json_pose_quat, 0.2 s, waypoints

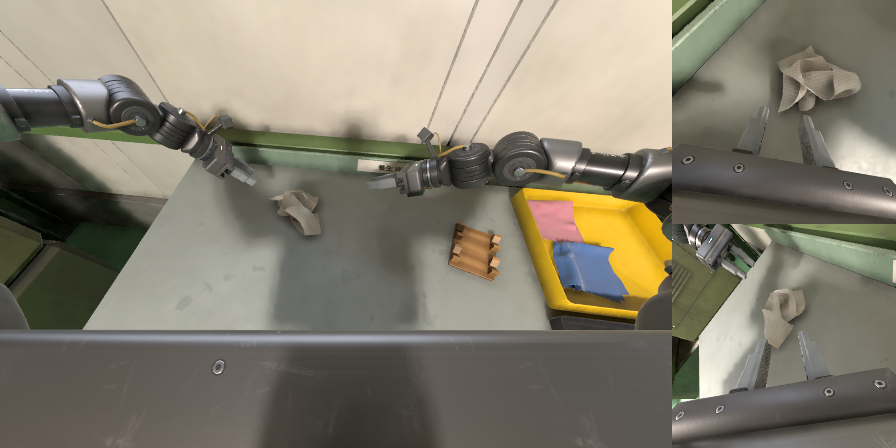R 515 -101 168, 23 84 -50, 77 -47 -43, 35. L 581 248 126, 11 -54 -83, -95 -31 8, 37. Base. Head 0 58. Camera 119 0 601, 53 0 -85, 0 -100 0
{"right": {"position": [0.515, -0.101, 0.168], "rotation": [0.397, -0.799, -0.332, -0.307], "gripper": 0.035}, "left": {"position": [0.581, 0.248, 0.126], "rotation": [0.198, 0.781, -0.554, 0.211], "gripper": 0.037}, "base": [0.000, 0.000, 0.000], "head": [0.001, 1.012]}

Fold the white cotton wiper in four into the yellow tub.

{"right": {"position": [0.505, -0.114, 0.179], "rotation": [0.386, -0.769, -0.371, -0.349], "gripper": 0.036}, "left": {"position": [0.583, 0.255, 0.115], "rotation": [0.235, 0.731, -0.596, 0.236]}}
